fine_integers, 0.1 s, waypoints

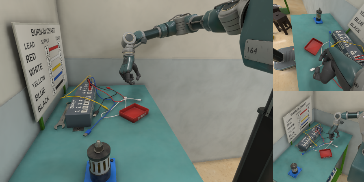R 379 -366 927, -45 7 -89, 62 75 -25, 12, tips 17 28 106, 17 66 108, 6 43 74, -10 40 66, -21 39 59. Base. Camera 516 367 1194, -17 -91 -39, -98 17 4
37945,-36580,92738,-9715,-25003,1425,1236,1745,2757,10644,1733,6636,10757,649,4350,7389,-960,4019,6572,-2142,3929,5929,0,0,0

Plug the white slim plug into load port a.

37903,-36603,92039,-6696,-26084,1165,1256,1739,2741,10651,1712,6628,10759,646,4371,7419,-961,4020,6575,-2105,3946,5911,9,6,11
